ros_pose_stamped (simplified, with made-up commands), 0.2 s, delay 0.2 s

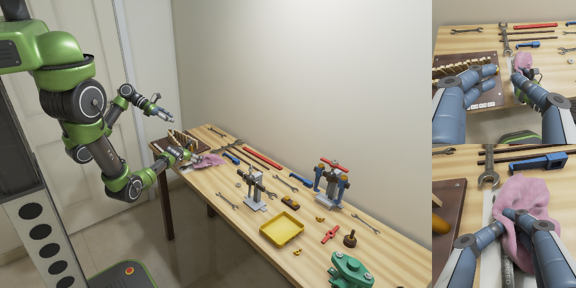R 638 72 881, 82 -3 -56, -3 -100 1, 0, tips 0 1 143, 12 6 148, -12 8 149. L 536 169 1112, 75 -16 -64, -21 -98 0, 21, tips 0 19 145, 12 -19 147, -12 -19 147. Base. Camera -20 -980 1679, 51 70 -50, 80 -60 -2
right_pose: {position: {x: 0.6378, y: 0.0723, z: 0.8809}, orientation: {x: 0.884, y: -0.014, z: 0.467, w: 0.010}}
right_gripper: {position: 0.0000}
right_thumb: {thumb_x: 0.0000, thumb_y: 0.0006, thumb_z: 0.1431}
right_index: {index_x: 0.0115, index_y: 0.0063, index_z: 0.1484}
right_middle: {middle_x: -0.0115, middle_y: 0.0081, middle_z: 0.1491}
left_pose: {position: {x: 0.5365, y: 0.1692, z: 1.1115}, orientation: {x: 0.900, y: -0.097, z: 0.422, w: 0.044}}
left_gripper: {position: 0.0214}
left_thumb: {thumb_x: 0.0000, thumb_y: 0.0195, thumb_z: 0.1453}
left_index: {index_x: 0.0115, index_y: -0.0190, index_z: 0.1467}
left_middle: {middle_x: -0.0115, middle_y: -0.0190, middle_z: 0.1465}
base: {forward: 0.0000, left: 0.0000, turn_left: 0.000}

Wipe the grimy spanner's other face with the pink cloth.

right_pose: {position: {x: 0.5561, y: 0.0739, z: 0.8761}, orientation: {x: 0.887, y: -0.015, z: 0.462, w: 0.007}}
right_thumb: {thumb_x: 0.0000, thumb_y: 0.0266, thumb_z: 0.1242}
right_index: {index_x: 0.0115, index_y: -0.0257, index_z: 0.1304}
right_middle: {middle_x: -0.0115, middle_y: -0.0228, middle_z: 0.1302}
left_pose: {position: {x: 0.5380, y: 0.1691, z: 1.1107}, orientation: {x: 0.901, y: -0.097, z: 0.421, w: 0.044}}
left_gripper: {position: 0.0220}
left_thumb: {thumb_x: 0.0000, thumb_y: 0.0198, thumb_z: 0.1453}
left_index: {index_x: 0.0115, index_y: -0.0194, index_z: 0.1468}
left_middle: {middle_x: -0.0115, middle_y: -0.0194, middle_z: 0.1466}
base: {forward: -0.0001, left: 0.0002, turn_left: 0.000}
